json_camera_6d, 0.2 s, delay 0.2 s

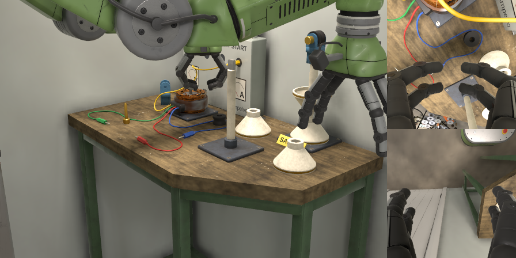R 238 3 790, 1 94 34, -60 -27 75, 126, tips 18 -74 147, 18 74 147, -18 74 147, -18 -74 147. L 22 -99 1272, 1 94 34, 100 -3 6, 24, tips 19 20 131, 18 -20 131, -18 -20 131, -18 20 131. Base. Camera 451, -1 -94 -34
{"right": {"position": [0.238, 0.003, 0.790], "rotation": [-0.801, 0.214, -0.559, -0.599, -0.267, 0.755], "gripper": 0.126, "thumb": [0.018, -0.074, 0.147], "index": [0.018, 0.074, 0.147], "middle": [-0.018, 0.074, 0.147], "ring": [-0.018, -0.074, 0.147]}, "left": {"position": [0.022, -0.099, 1.272], "rotation": [-0.065, -0.340, 0.938, 0.998, -0.035, 0.057], "gripper": 0.024, "thumb": [0.019, 0.020, 0.131], "index": [0.018, -0.020, 0.131], "middle": [-0.018, -0.020, 0.131], "ring": [-0.018, 0.020, 0.131]}, "base": [0.000, 0.000, 0.000]}

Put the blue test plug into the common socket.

{"right": {"position": [0.238, 0.003, 0.790], "rotation": [-0.801, 0.214, -0.559, -0.599, -0.266, 0.755], "gripper": 0.126, "thumb": [0.018, -0.074, 0.147], "index": [0.018, 0.074, 0.147], "middle": [-0.018, 0.074, 0.147], "ring": [-0.018, -0.074, 0.147]}, "left": {"position": [0.011, -0.041, 1.270], "rotation": [0.572, -0.288, 0.768, 0.820, 0.187, -0.540], "gripper": 0.025, "thumb": [0.019, 0.020, 0.131], "index": [0.018, -0.020, 0.131], "middle": [-0.018, -0.021, 0.131], "ring": [-0.018, 0.020, 0.131]}, "base": [0.000, 0.000, 0.000]}
